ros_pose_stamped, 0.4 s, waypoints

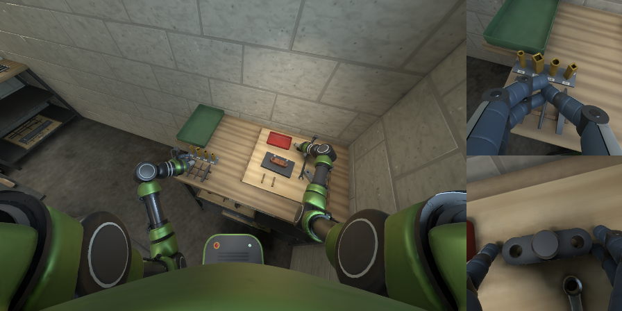R 654 -452 39, 51 -30 -81, -51 -86 0, 112, tips 0 -64 145, 12 65 147, -12 65 147. L 499 220 189, 74 -14 -66, -18 -98 0, 0, tips 0 5 145, 12 -4 146, -12 -4 146. Base. Head 0 58. Camera 102 -1 848, 53 0 -85, 0 -100 0
right_pose: {position: {x: 0.6538, y: -0.4525, z: 0.0387}, orientation: {x: 0.917, y: -0.251, z: 0.298, w: 0.082}}
right_gripper: {position: 0.1116}
right_thumb: {thumb_x: 0.0000, thumb_y: -0.0642, thumb_z: 0.1451}
right_index: {index_x: 0.0115, index_y: 0.0646, index_z: 0.1470}
right_middle: {middle_x: -0.0115, middle_y: 0.0645, middle_z: 0.1470}
left_pose: {position: {x: 0.4988, y: 0.2196, z: 0.1886}, orientation: {x: 0.908, y: -0.084, z: 0.409, w: 0.037}}
left_gripper: {position: 0.0000}
left_thumb: {thumb_x: 0.0000, thumb_y: 0.0045, thumb_z: 0.1449}
left_index: {index_x: 0.0115, index_y: -0.0040, index_z: 0.1464}
left_middle: {middle_x: -0.0115, middle_y: -0.0037, middle_z: 0.1457}
base: {forward: 0.0000, left: 0.0000, turn_left: 0.000}
head: {pan: 0.000, tilt: 1.011}

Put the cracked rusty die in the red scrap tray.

right_pose: {position: {x: 0.6534, y: -0.4526, z: 0.0481}, orientation: {x: 0.917, y: -0.251, z: 0.300, w: 0.085}}
right_gripper: {position: 0.1158}
right_thumb: {thumb_x: 0.0000, thumb_y: -0.0674, thumb_z: 0.1451}
right_index: {index_x: 0.0115, index_y: 0.0655, index_z: 0.1470}
right_middle: {middle_x: -0.0115, middle_y: 0.0655, middle_z: 0.1470}
left_pose: {position: {x: 0.4984, y: 0.2194, z: 0.1889}, orientation: {x: 0.907, y: -0.087, z: 0.410, w: 0.043}}
left_gripper: {position: 0.0005}
left_thumb: {thumb_x: 0.0000, thumb_y: 0.0032, thumb_z: 0.1439}
left_index: {index_x: 0.0115, index_y: -0.0041, index_z: 0.1461}
left_middle: {middle_x: -0.0115, middle_y: -0.0042, middle_z: 0.1458}
base: {forward: -0.0003, left: 0.0000, turn_left: -0.001}
head: {pan: -0.001, tilt: 1.004}
